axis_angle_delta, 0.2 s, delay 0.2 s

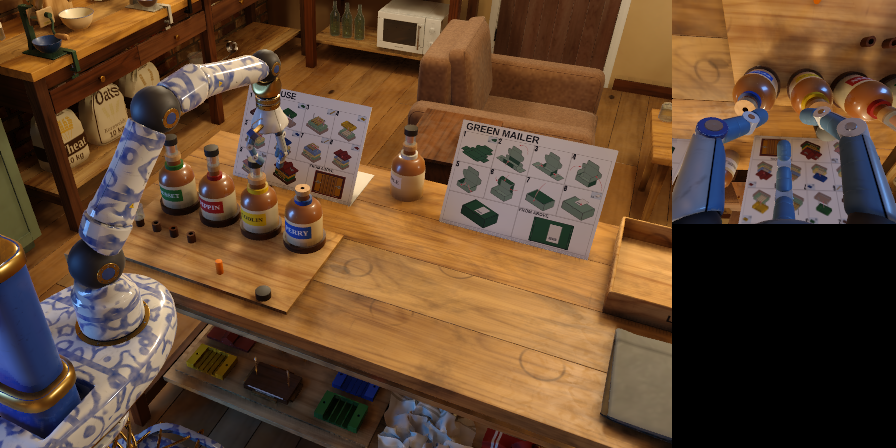R 581 -130 272, 1 -1 -100, 45 89 0, 42, tips 0 -29 146, 25 15 147, -25 15 147. Base. Camera -624 -884 1118, 72 34 -60, 43 -90 0

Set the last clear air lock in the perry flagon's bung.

position: -2.9 9.9 -0.2; rotation: 0.23 0.14 0.96 1.2; gripper: 4.3; thumb: 0.0 0.0 0.0; index: 0.0 0.0 0.0; middle: 0.0 0.0 0.0
base: 0.0 0.0 0.0
